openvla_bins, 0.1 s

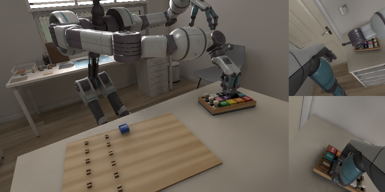R 410 -27 800, 11 90 42, 19 39 -90, 15, tips 21 34 153, 23 84 155, 9 54 81. L 340 -415 981, 10 89 44, -70 -26 67, 119, tips 22 14 152, 30 -130 154, 6 -130 154. Camera 425, -10 -89 -44

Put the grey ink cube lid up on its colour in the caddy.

128 128 128 128 128 128 33 128 126 128 128 130 128 128 128 128 128 128 128 128 128 128 255 128 128 128 128 128 128 128 128 128
